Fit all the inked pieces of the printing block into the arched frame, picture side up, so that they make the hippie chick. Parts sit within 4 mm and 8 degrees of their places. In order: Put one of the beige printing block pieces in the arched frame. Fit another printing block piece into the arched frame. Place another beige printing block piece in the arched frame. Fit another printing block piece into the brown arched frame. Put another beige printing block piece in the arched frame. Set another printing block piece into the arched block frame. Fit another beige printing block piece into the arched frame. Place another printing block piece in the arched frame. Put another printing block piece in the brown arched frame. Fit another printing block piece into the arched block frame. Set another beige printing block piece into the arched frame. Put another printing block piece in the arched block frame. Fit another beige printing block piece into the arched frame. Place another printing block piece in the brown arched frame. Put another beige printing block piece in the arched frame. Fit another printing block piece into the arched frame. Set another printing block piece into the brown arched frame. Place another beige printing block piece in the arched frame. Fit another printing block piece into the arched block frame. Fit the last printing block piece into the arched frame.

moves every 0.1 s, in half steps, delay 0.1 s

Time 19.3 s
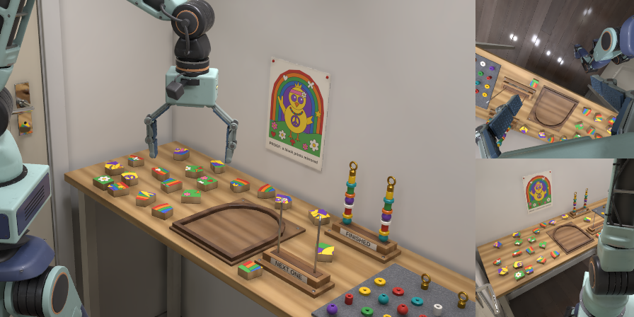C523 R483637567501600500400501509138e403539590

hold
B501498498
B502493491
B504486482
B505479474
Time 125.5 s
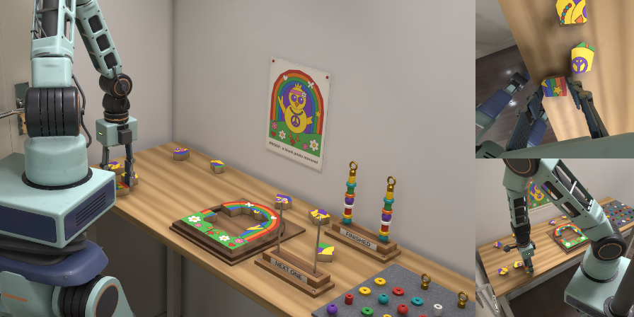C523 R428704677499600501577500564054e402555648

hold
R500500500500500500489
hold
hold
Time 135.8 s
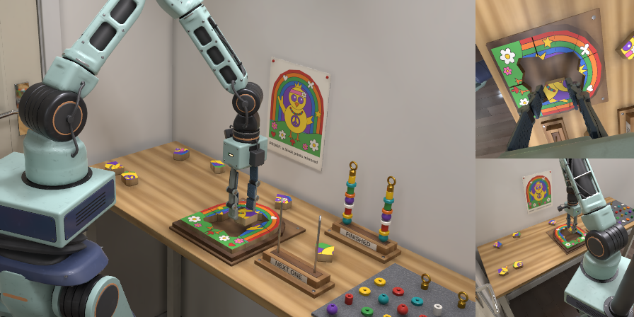C523 R512695628500600500573500568048e455559632

R503502499500498500500
R503506499
R503514499
R500518500
R499522502
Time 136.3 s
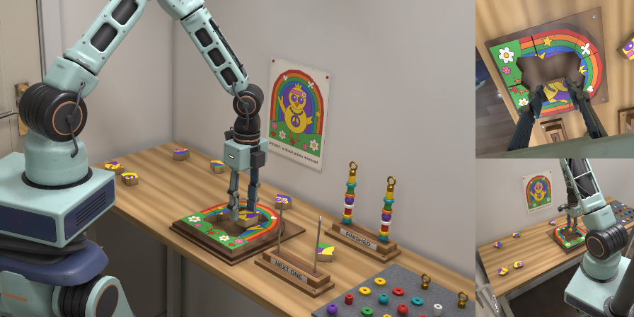C523 R513697628500600500573500569048e457560633

R500524500
R503520499
R503514497
R503508497
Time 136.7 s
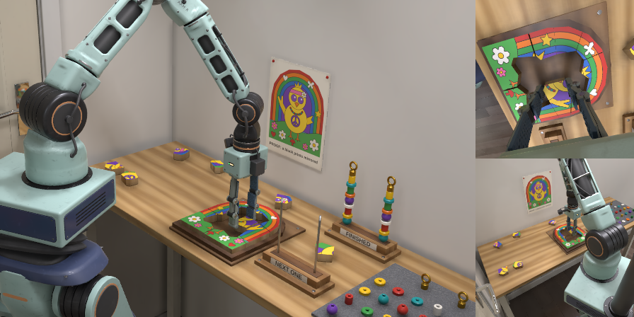C523 R513702628500600500573500569048e459562633

hold
hold
R500502500498498499510
R500502500498498499507
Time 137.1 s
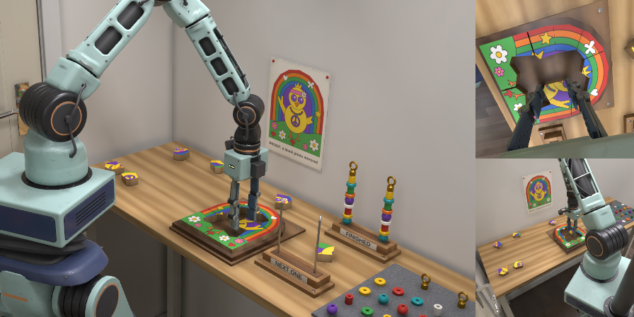C523 R513702627500600500573500569048e460563633

R500502500500500500500
hold
R500496500
R500480500
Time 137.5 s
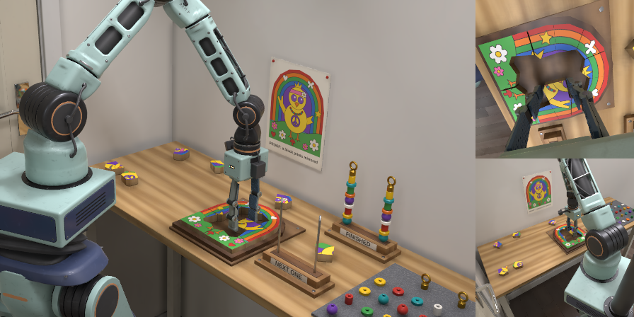C523 R513703627500600500572500569055e460563633

R498462506501500498506
R489456528
R476458555500502500500
R465470590499504502500
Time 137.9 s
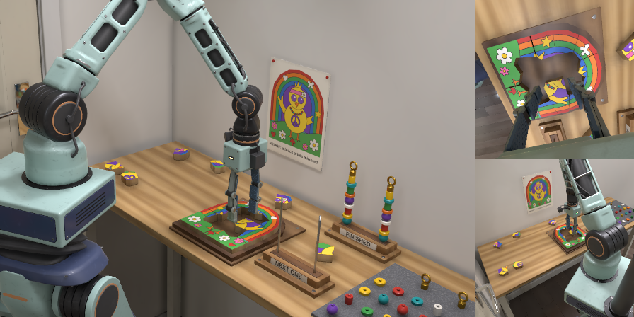C523 R512696630501600501572499569061e455559633

R457484608499506502500
R454496618500506500500
R454500620500506500500
R453500622500506500500
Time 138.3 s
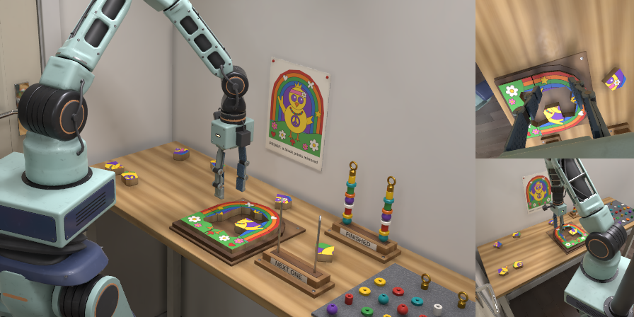C523 R503691652501600500575499566061e443558642

R454500620500504500500
R452500619502504501500
R453502617502506501500
R451502621502506501500
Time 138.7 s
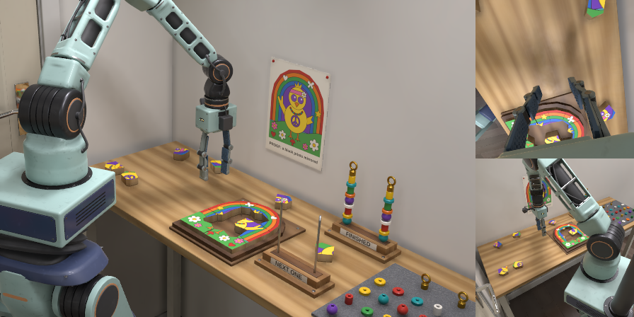C523 R492691678501600500577500563061e433563652

R454500620502504501500
R453500622502504501500
R454500620502506501500
R453500622
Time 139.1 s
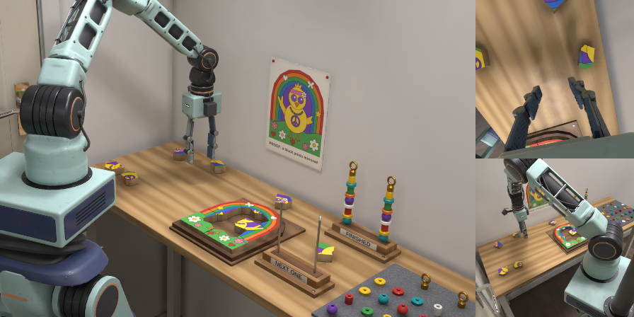C523 R480692708500600500580500560061e423573664

R454500620503504499500
R457502608503506499500
R462506593502506501500
R471508573502504501500
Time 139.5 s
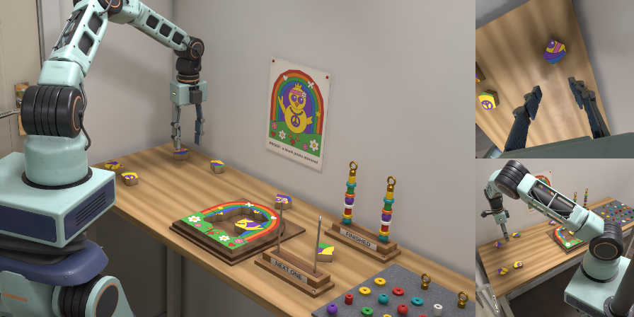C523 R471692730500600500582500557061e420583670

R479512554502504501500
R487512534
R496512518
R500506506
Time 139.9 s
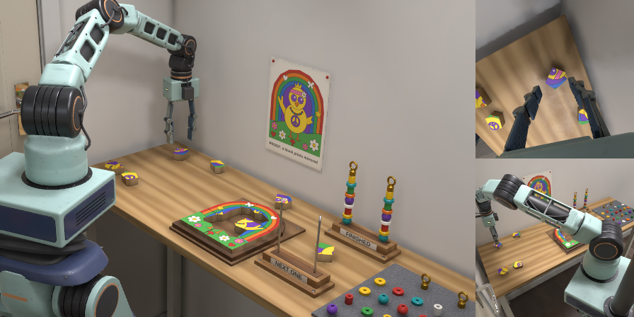C523 R466694742500600500584500555061e420592674

hold
R500500500
hold
R500504500
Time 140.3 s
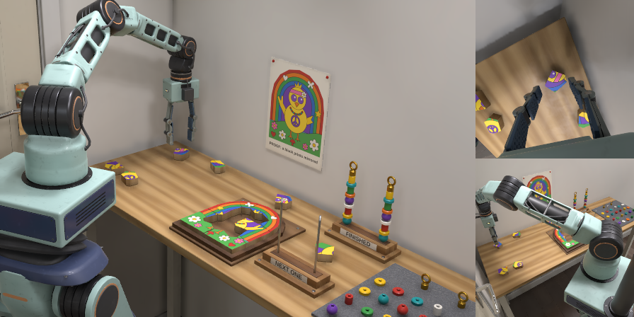C523 R466695743500600500584500555061e421593674

R502514501
R503528499
R502534501
R502528501
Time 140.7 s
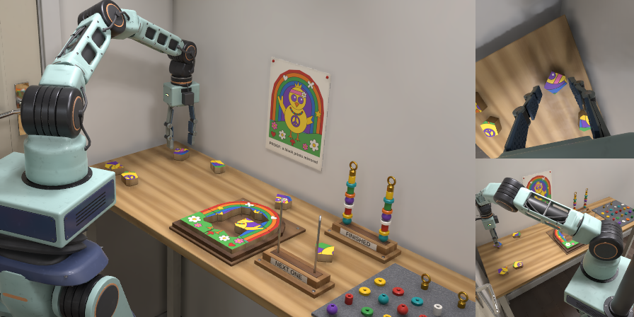C523 R466700743500600500584500555061e421596675

R500520500
R500514500
R500508500
hold
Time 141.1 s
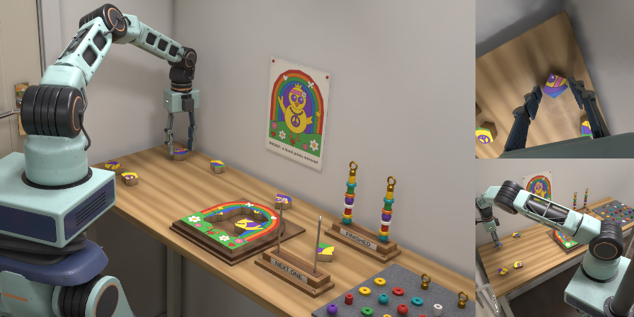C523 R466703743500600500584500555061e422598676

hold
R499500502502500501488
hold
hold
hold
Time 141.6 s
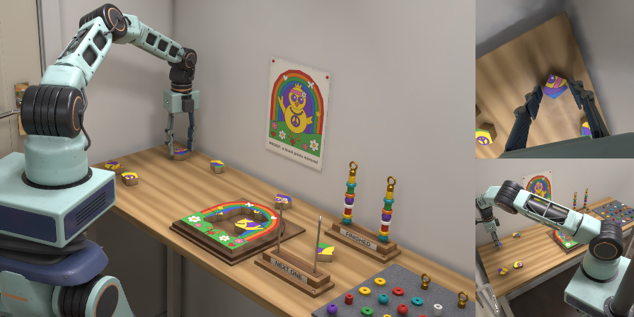C523 R466703743499600501584500555054e422598676

R501496498
R501480498501500498494
R501462496
R505448485498496499500
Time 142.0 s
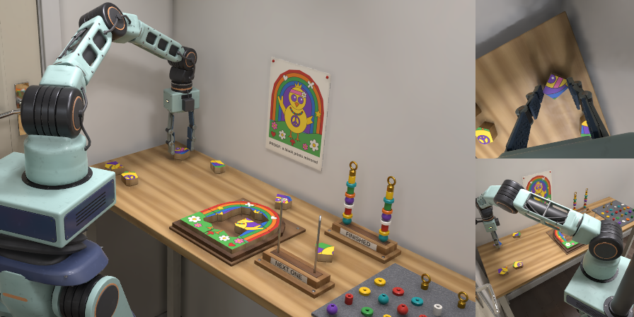C523 R466702743500600502584499555053e421596675

R515444467498490499500
R529456440500484500500
R540470418499482502500e504438468
R547486406497480501500
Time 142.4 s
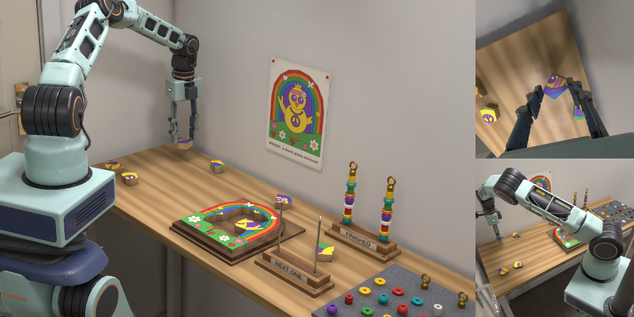C523 R471690733500600502579499562053e421582669

R547494404498480499500
R548498402498480499500
R547500404497480501500
R547502406497480501500
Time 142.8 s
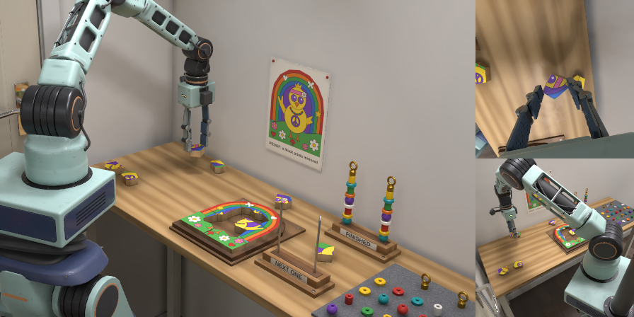C523 R480689715500600502570498572053e424573663

R547500404498480499500
R547498406500480500500
R549500404500480500500
R549502404498480499500
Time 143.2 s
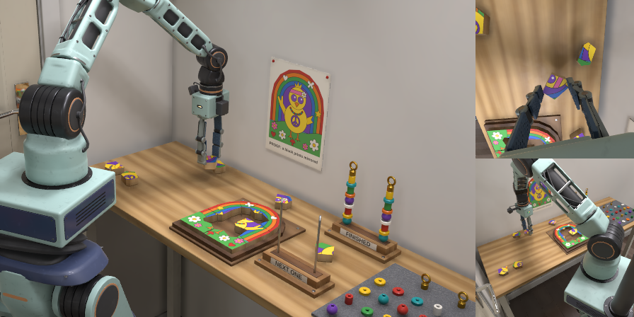C523 R490689694500600502558499581053e432566655

R547500406498480499500
R547498404498480499500
R547500404500480500500
R548500406500480500500
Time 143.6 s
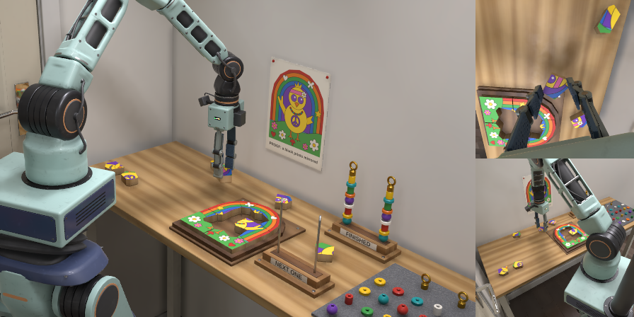C523 R501689673500600501545499589053e441561646

R548500406497480501500
R547500406498478499500
R546502408498478499500
R542504415498480499500
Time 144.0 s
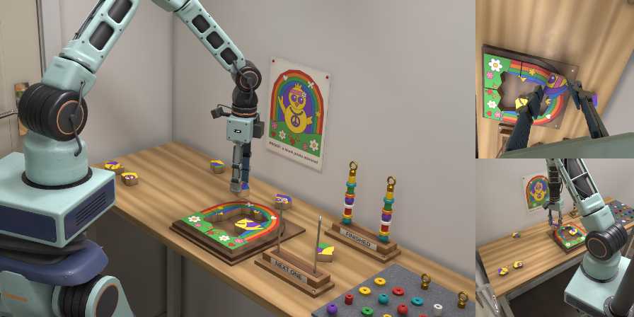C523 R512689653500600501530499595053e450559637

R536508425498482499500
R528514444500482500500
R521516460500484500500
R514516477498490499500
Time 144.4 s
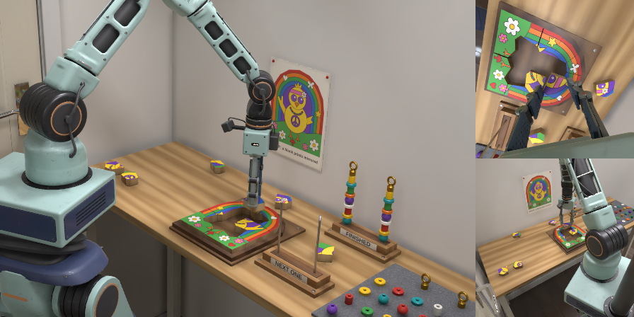C523 R520691636500600501516499599053e458559629

R505512491498494499500
R501508498
hold
hold
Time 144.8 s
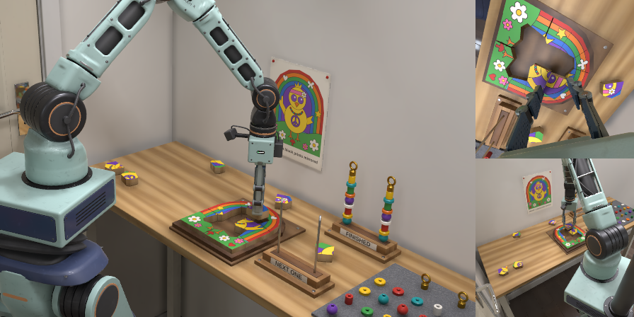C523 R522694633500600500510500599053e461561628

hold
R500502500503500499500
R500508500
R500514500
R499518502
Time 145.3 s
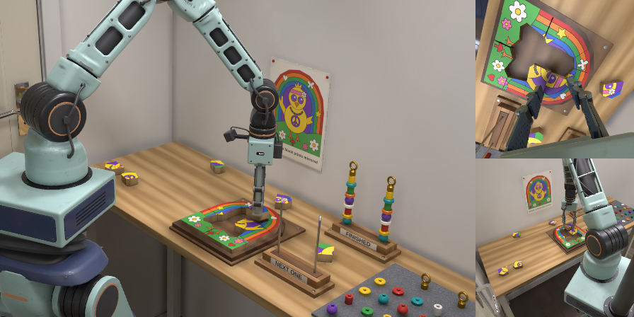C523 R522695633501600501510499599053e462561628

R501518503
R502516501
R502514501
R502512501500498500500
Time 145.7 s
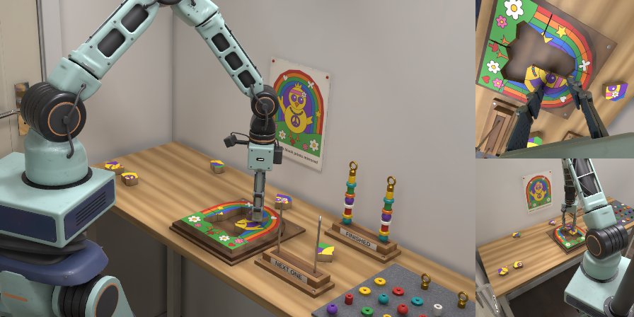C523 R522699633501600501510499599053e464564629

hold
R501502498
hold
hold
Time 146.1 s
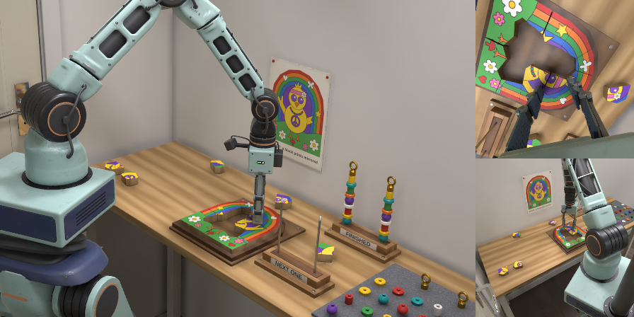C523 R523700633501600501509499600053e464564629

R500500500
hold
R500500500500500500510
R500500500500500500507
hold
